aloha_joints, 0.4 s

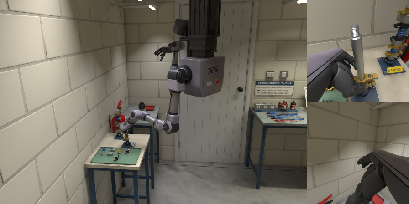R joints 61 -20 117 -5 -110 26, 579 -122 691, 45 50 -74, 89 -24 38, 96, tips 15 -12 123, 26 105 124, 5 106 125, -16 106 122, -40 102 103. L joints -5 9 101 -6 -59 68, 486 342 127, 30 -34 -89, -61 -79 10, 15, tips 14 -25 124, 22 -65 125, 5 -45 63, -12 -43 55, -28 -39 51. Torso joints 681. Base. Camera -1016 1383 912, 71 -64 -28, -67 -74 -2
[-0.082, 0.162, 1.769, -0.098, -1.036, 1.185, 0.16, 0.014, -0.025, 0.124, 0.022, -0.065, 0.125, 0.005, -0.045, 0.063, -0.012, -0.043, 0.055, -0.028, -0.039, 0.051, 1.063, -0.344, 2.043, -0.094, -1.919, 0.462, 1.00, 0.015, -0.012, 0.123, 0.026, 0.105, 0.124, 0.005, 0.106, 0.125, -0.016, 0.106, 0.122, -0.040, 0.102, 0.103, 0.681, 0.000, 0.000, 0.000]

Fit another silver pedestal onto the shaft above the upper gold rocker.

[-0.125, 0.265, 1.788, -0.018, -1.020, 1.183, 0.37, 0.015, -0.010, 0.124, 0.024, -0.081, 0.125, 0.005, -0.044, 0.072, -0.012, -0.042, 0.062, -0.027, -0.038, 0.058, 1.063, -0.345, 2.043, -0.094, -1.919, 0.462, 1.00, 0.015, -0.012, 0.123, 0.026, 0.105, 0.124, 0.005, 0.106, 0.125, -0.016, 0.106, 0.122, -0.040, 0.102, 0.103, 0.681, 0.000, 0.000, 0.000]
